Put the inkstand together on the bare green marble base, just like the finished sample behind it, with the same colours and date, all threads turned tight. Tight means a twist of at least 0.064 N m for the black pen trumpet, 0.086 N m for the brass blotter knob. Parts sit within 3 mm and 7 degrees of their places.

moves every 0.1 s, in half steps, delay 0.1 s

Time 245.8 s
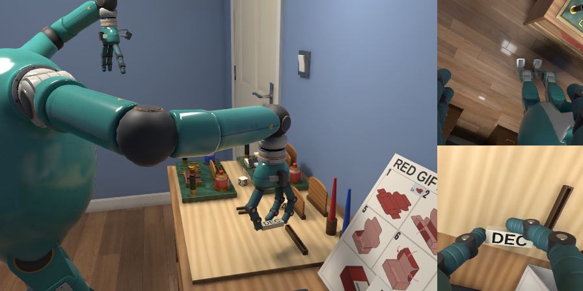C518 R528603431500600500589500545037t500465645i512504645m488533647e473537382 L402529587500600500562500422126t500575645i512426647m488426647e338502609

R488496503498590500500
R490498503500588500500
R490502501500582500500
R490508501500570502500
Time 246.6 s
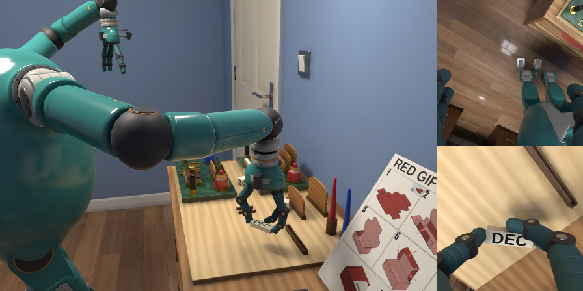C518 R525605431502600502588500452037t500465645i512504645m488533647e471538380 L402529587500600500562500422126t500575645i512426647m488426647e338503609

R495500495528500478500
R496500497530500478500
R498500496530500478500
R497500494527500477500e437534461
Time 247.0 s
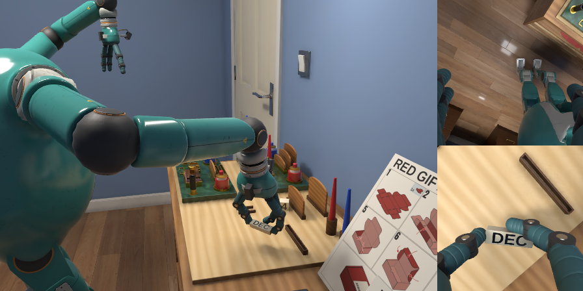C518 R524605431518596523587495451037t500465645i512504645m488533647e461536371 L402529587500600500562500422126t500575645i512426647m488426647e338502609

R497502494527500477500
R498502496527500477500
R498504496528502478500
R498502498530500478500
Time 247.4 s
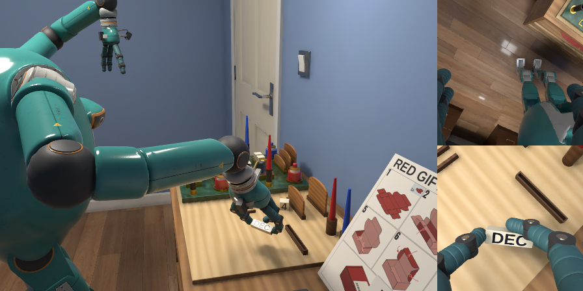C518 R524605431534585541586490450037t500465645i512504645m488533647e447545363 L402529587500600500562500422126t500575645i512426647m488426647e338502609

R498504498529500476500
R498504496527500477500
R498504496528500478500
R498504498527500477500
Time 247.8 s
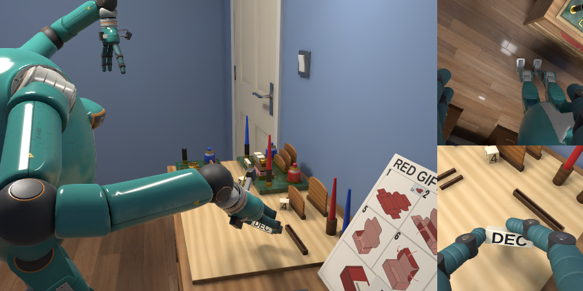C518 R524605430547567558584487447037t500465645i512504645m488533647e433558361 L402529587500600500562500422126t500575645i512426647m488426647e338502609

R500504498527502477500
R500504498527502477500
R500504498529500476500
R498504500526500479500
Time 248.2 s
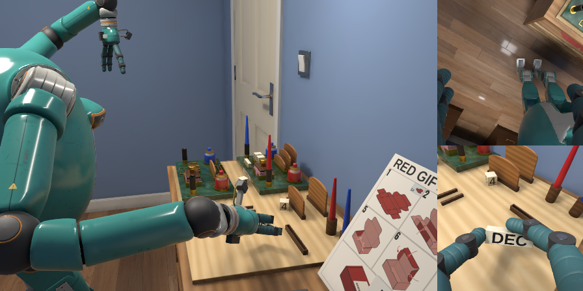C518 R524606430557544569581484444037t500465645i512504645m488533647e421573366 L402529587500600500562500422126t500575645i512426647m488426647e338502609

R500502500515500488500
hold
R500500500
hold
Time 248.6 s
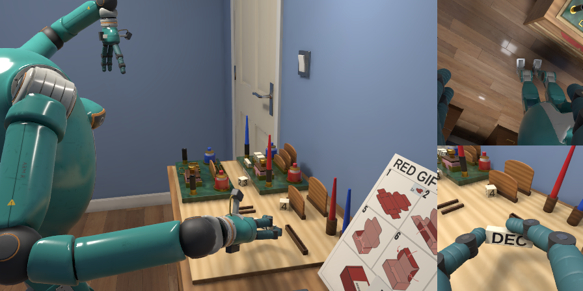C518 R524606430560533573580484442037t500465645i512504645m488533647e416583373 L402529587500600500562500422126t500575645i512426647m488426647e338502609

R500504500
R500516500
R500528502
R500532502
R500530500
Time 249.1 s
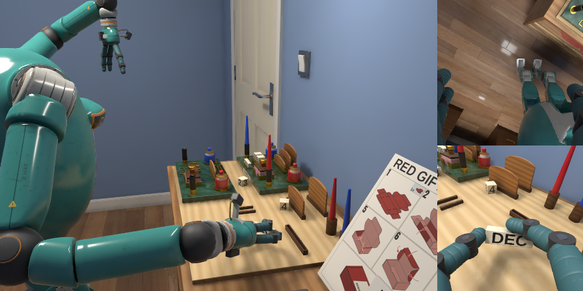C518 R524609430560533573580484442037t500465645i512504645m488533647e416585374 L402529587500600500562500422126t500575645i512426647m488426647e338502609

R500524500
R500520500
R500514500
R500508500
